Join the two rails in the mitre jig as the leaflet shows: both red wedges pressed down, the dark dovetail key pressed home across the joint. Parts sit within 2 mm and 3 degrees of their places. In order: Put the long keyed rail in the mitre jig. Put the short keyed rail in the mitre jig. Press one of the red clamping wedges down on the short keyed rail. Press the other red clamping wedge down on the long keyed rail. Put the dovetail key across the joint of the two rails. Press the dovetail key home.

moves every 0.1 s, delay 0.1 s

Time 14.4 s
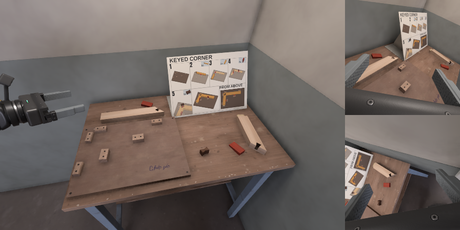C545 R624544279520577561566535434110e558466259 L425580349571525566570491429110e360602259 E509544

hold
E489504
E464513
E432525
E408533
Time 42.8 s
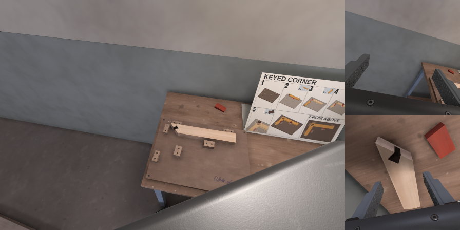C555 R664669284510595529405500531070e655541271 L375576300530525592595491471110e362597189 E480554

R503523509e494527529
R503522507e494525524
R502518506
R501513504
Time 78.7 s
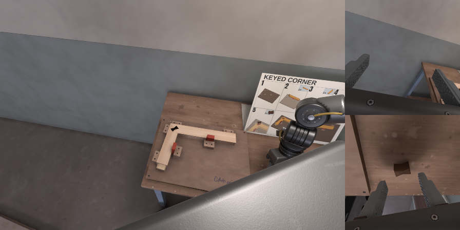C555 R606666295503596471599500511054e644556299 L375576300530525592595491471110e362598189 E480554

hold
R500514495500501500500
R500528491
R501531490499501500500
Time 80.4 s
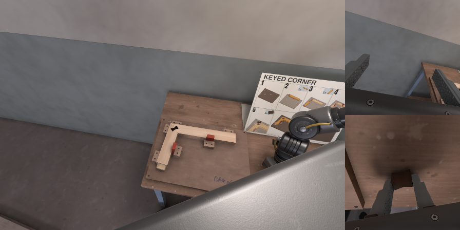C555 R606677291503596471600500509033e642562303 L375576300530525592595491471110e362598189 E480554

R500479500
R493467499
R481458498500501500500
R465462497499508500500
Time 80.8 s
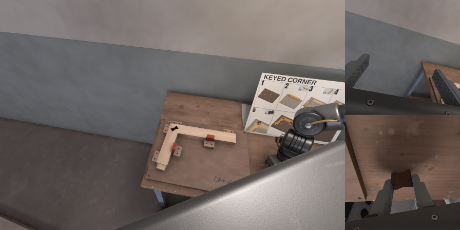C555 R603665291502596472600500509033e644557299 L375576300530525592595491471110e361598190 E480554

R449476498499519500500
R441490502499528500500
R441496509499533500500
R446497515500535500500
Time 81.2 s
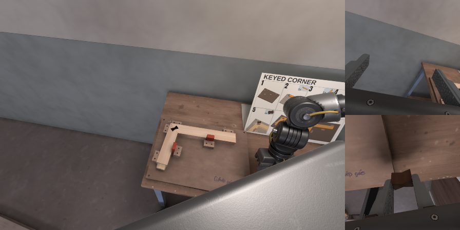C555 R581659292493596472596500474033e638560309 L375576300530525592595491471110e362598189 E480554

R451497519500534500500e481505524
R455498521500535500500e482504521
R458498523500534500500e483504519
R460498524500534501500e484506515
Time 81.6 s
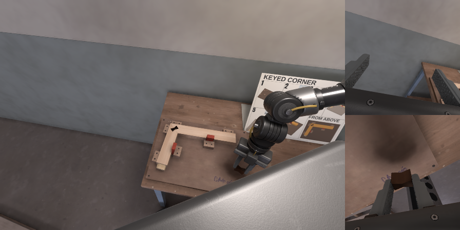C555 R564658299482596477577499436033e630563318 L375576300530525592595491471110e362598190 E480554

R462498524501534501500e484505515
R464498524501535500500
R464498525500535500500
R464498526500534500500
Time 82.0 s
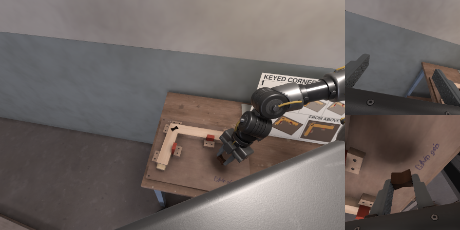C555 R547657311472596491531500405033e622565325 L375576300530525592595491471110e362598190 E480554

R465498526500534500500
R465498528500535500500
R466498529500534500500
R467498530501534500500e459501523
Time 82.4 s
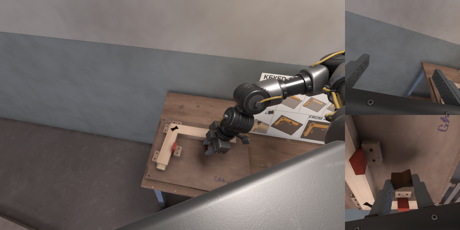C555 R532657322471596504483499401033e609568334 L375576300530525592595491471110e362598189 E480554

R466497532501534500500e453498523
R466498534500534500500e451497521
R466498536500533500500e450497518
R467500536500532500500e450497515
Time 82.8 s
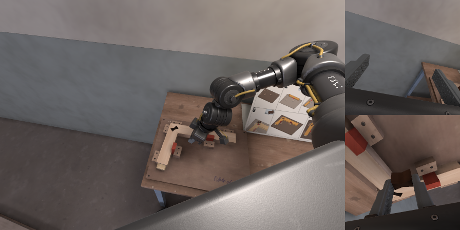C555 R520656334476596516444500417033e589567343 L375576300530525592595491471110e362598189 E480554

R468502535501528500500
R472506531501523500500
R478512524500517500500
R486516516500510500500
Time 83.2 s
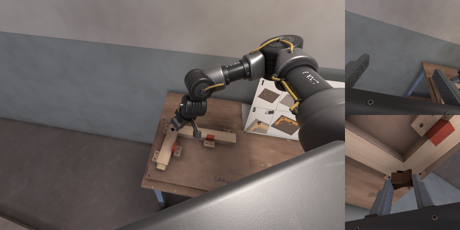C555 R508657348483596524418500443033e573568346 L375576300530525592595491471110e362598189 E480554

R493517508500505500500
R499513503
hold
hold
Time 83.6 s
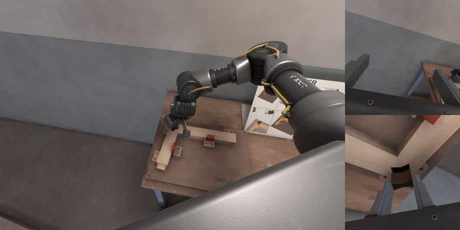C555 R505663351485596525414500449033e570572345 L375576300530525592595491471110e362598189 E480554

R500500499
hold
hold
hold
R500502500
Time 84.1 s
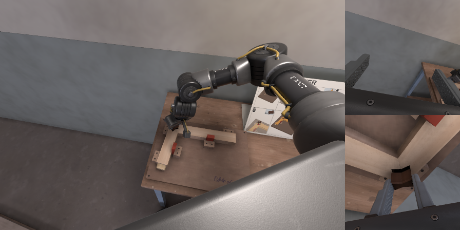C555 R505664351485596525414500449033e570572345 L375576300530525592595491471110e362598189 E480554

R500504500
R500505500
R500505500
R500506500
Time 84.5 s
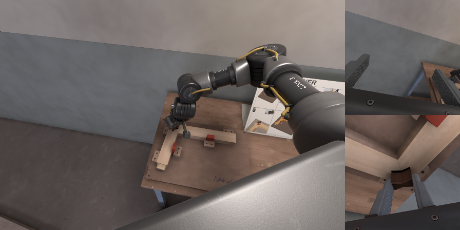C555 R505666351485596525414500449033e570573345 L375576300530525592595491471110e362598190 E480554

R500507500
R500509501
R500509501
R500506501500500500500
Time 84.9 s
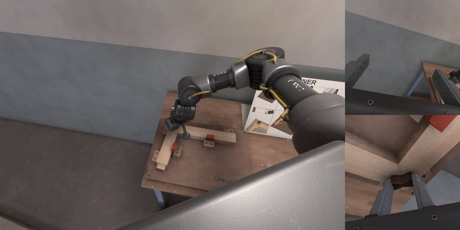C555 R505668351485596525414500449033e570575344 L375576300530525592595491471110e362598190 E480554

Re498498501
hold
hold
hold
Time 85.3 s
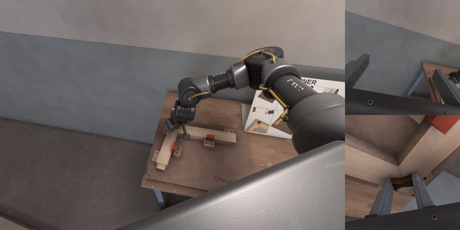C555 R505669351485596525414500449033e570575344 L375576300530525592595491471110e362598190 E480554

R500499501500500500510
R500499501500500500509
hold
R500500500
R499496499
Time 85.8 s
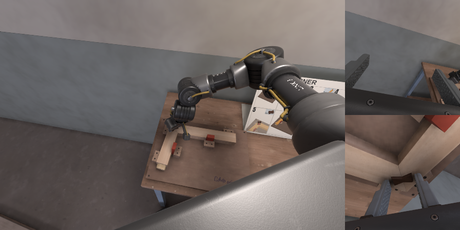C555 R505669351485596525414500449042e570574344 L375576300530525592595491471110e362598189 E480554

R498487499
R492485498
R485492496
R483502495
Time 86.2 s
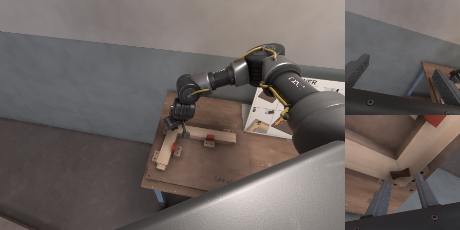C555 R502665351485596525414500449042e567572345 L375576300530525592595491471110e361598190 E480554

R487510496
R494513498
R499510499
R501505500
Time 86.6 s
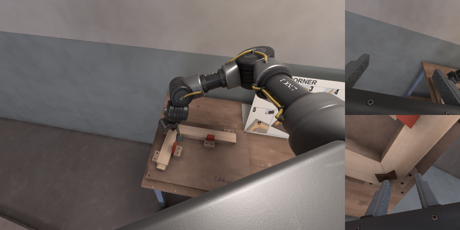C555 R498668349485596525414500449042e563576344 L375576300530525592595491471110e362597189 E480554

R501505500
R500506500
hold
hold
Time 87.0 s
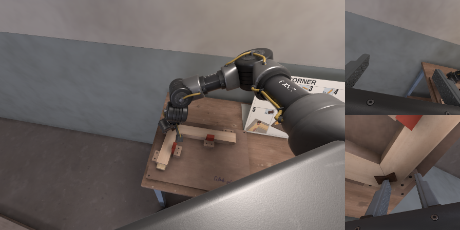C555 R498669350486596526414501449042e563576345 L375576300530525592595491471110e362598190 E480554

hold
R501488500499500501518
R503470500e506478506
R511453502501500500500e512465509
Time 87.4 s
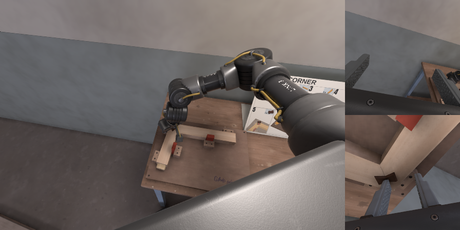C555 R498663349485596525414500449052e564572345 L375576300530525592595491471110e362598189 E480554

R523449501502500498500e518462508
R539455501502500497500e530466504
R551465503502501497500e540464501
R557476503502501497500e545467497
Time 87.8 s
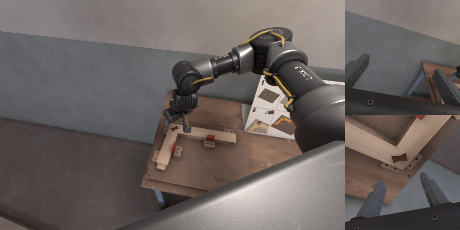C555 R510647350488595528414504449060e575558348 L375576300530525592595491471110e362598190 E480554

R556482503502501497500e545476492
R551487502502501497500e544485490
R544490502502500497500
R535492502
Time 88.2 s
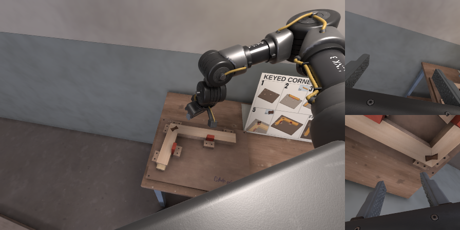C555 R533639351492595531414509450060e593550343 L375576300530525592595491471110e361598189 E480554

R527494501501500498500
R515497501
hold
R500500500
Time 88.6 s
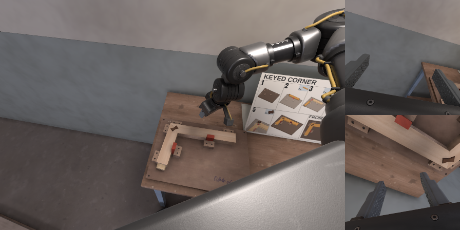C555 R540637352493594532414511450060e600549341 L375576300530525592595491471110e361598190 E480554

hold
hold
hold
hold
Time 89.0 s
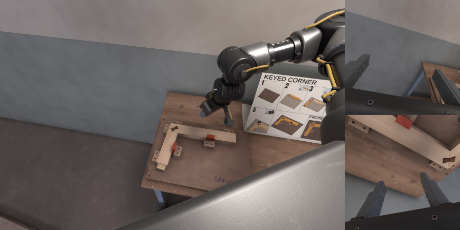C555 R541637351493594532414511450060e600549341 L375576300530525592595491471110e362598190 E480554

hold
hold
hold
hold
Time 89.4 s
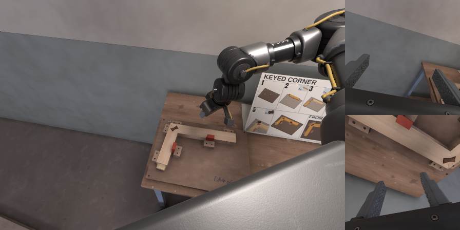C555 R541637351493594532414511450060e600549341 L375576300530525592595491471110e362598189 E480554

hold
hold
hold
hold
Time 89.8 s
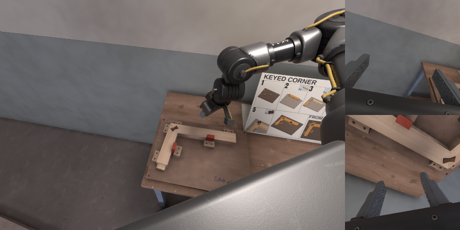C555 R541637351493594532414511450060e600549341 L375576300530525592595491471110e362598189 E480554

done
